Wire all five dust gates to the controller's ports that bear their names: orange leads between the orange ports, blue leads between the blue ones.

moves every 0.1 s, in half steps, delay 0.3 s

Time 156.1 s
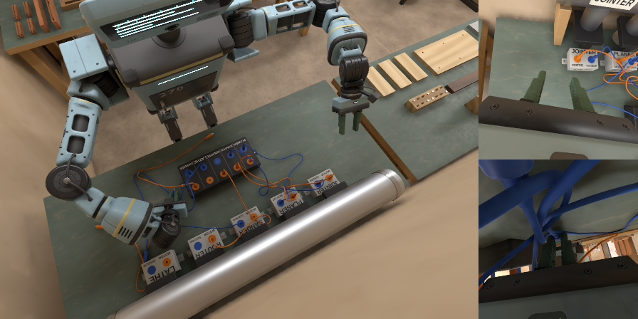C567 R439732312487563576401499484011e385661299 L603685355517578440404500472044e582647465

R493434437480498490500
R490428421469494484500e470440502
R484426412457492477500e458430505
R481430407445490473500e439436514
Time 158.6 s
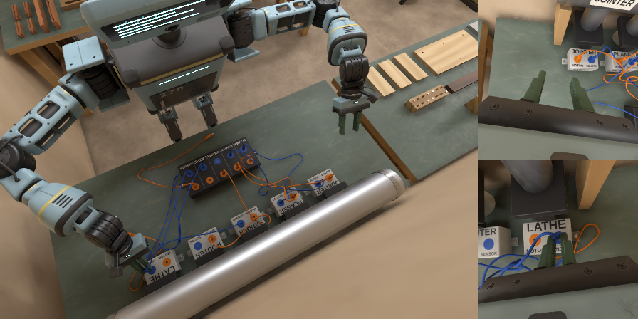C567 R429715243531583454417500444011e350647309 L603685355517578440404500472044e582647465

R500512500
hold
R500510500
hold
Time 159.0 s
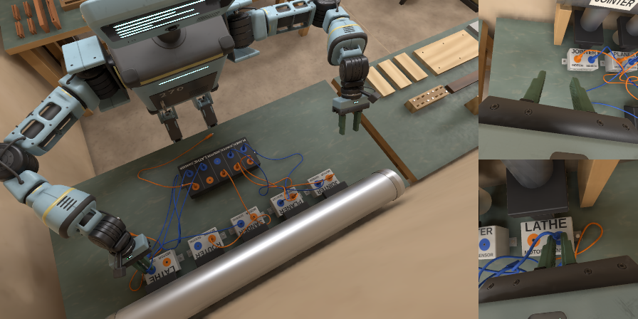C567 R430718243531583454417500444011e351648309 L603685355517578440404500472044e582647465

hold
R500516500
R500524500
R500528500
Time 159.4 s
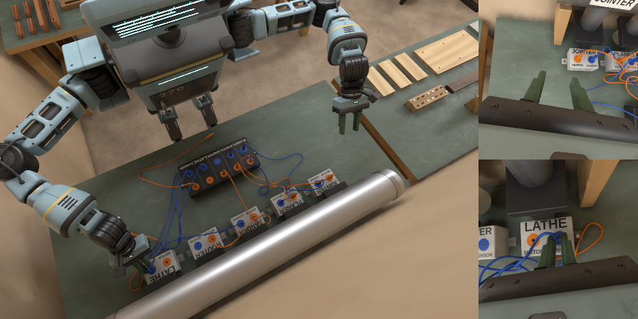C567 R430719243531583454417500444011e351648308 L603685355517578440404500472044e582647465

R500532500
hold
R500522500
R500510500
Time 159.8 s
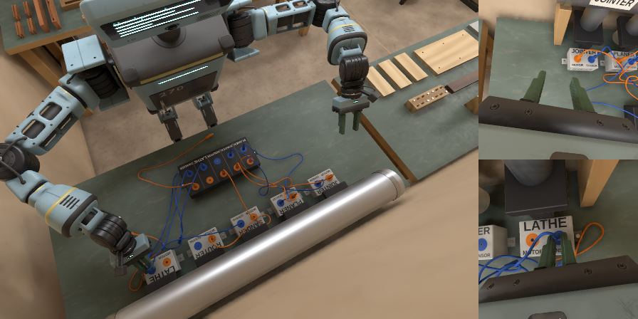C567 R430720244532582453417500444011e351649308 L603685356517578440404500472044e582647465

R500500500
R500498500
hold
hold
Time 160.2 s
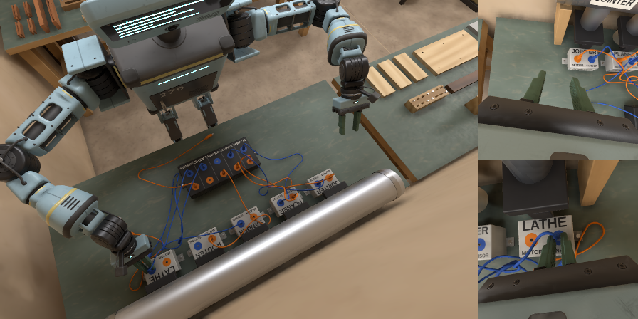C567 R430721243532583454417500444011e351649308 L603685355517578440404500472044e582647465

hold
R500500500500500500515
R500500500500500500516
hold
hold
